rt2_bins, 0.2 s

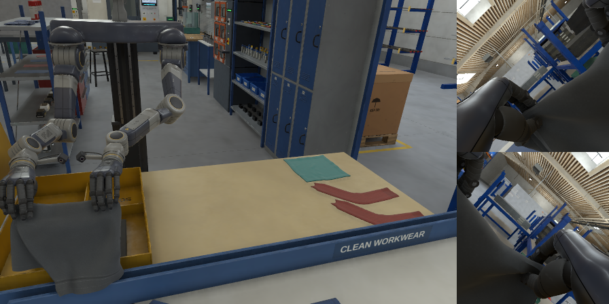R 765 -272 290, 64 0 -76, 76 16 64, 3, tips 19 35 124, 23 54 127, 8 52 126, -12 45 120, -28 49 109. L 773 -93 291, 64 -5 -76, -74 22 -64, 2, tips 17 -42 124, 22 -59 126, 5 -58 125, -13 -54 122, -27 -53 109. Base. Camera 1591 -5 809, -87 28 -41, 29 96 4

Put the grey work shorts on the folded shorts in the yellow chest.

0 120 128 121 128 128 128 255 128 128 128 128 128 128 128 128 128 128 128 128 128 128 128 120 128 121 128 128 128 255 128 128 128 128 128 128 128 128 128 128 128 128 128 128 128 128 128 128
